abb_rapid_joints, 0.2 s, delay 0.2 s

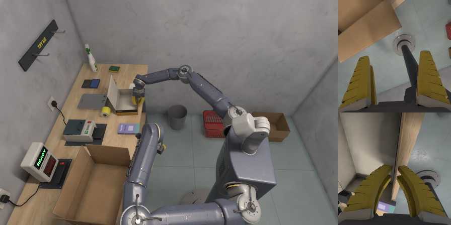R joints 96 50 -120 60 -90 69 63, 715 -552 43, 18 5 -98, -96 -21 -19, 14. L joints 109 22 -88 115 -106 111 -142, 446 27 294, 0 0 -100, -35 -94 0, 110. Camera 314 489 1254, 8 -63 -77, -99 -15 1
T_ROB_R: MoveAbsJ [95.6,50.3,-120.5,59.5,-89.9,69.1,63.0], vmax, fine, tool0;
T_ROB_R: g_MoveTo 14.3;
T_ROB_L: MoveAbsJ [109.2,21.8,-87.5,115.3,-105.7,110.8,-142.1], vmax, fine, tool0;
T_ROB_L: g_MoveTo 110.1;

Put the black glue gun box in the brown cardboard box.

T_ROB_R: MoveAbsJ [94.6,50.2,-120.2,59.4,-89.8,68.1,63.4], vmax, fine, tool0;
T_ROB_R: g_MoveTo 0.0;
